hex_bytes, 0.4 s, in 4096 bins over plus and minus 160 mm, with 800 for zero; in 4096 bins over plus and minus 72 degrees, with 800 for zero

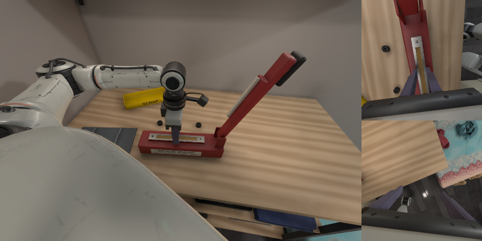R 518 272 69, 0 100 0, 77 0 -64, 128. L -17 441 337, 0 100 0, -7 0 -100, 30. Base. Head 40 46. Camera 518, 0 72 70, 100 0 0

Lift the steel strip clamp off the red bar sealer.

8008008008008008000008087FA6C8800800800CD7800800800800800
